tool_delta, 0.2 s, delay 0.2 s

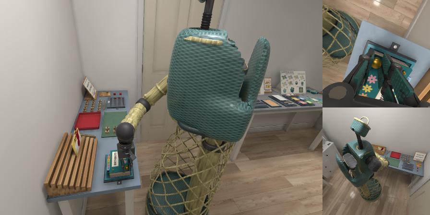R -125 720 611, 0 100 0, -94 0 -33, 19. Base. Camera 1596, 4 50 87, 100 -8 0

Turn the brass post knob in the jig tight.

R499501500500500503510 B500500500
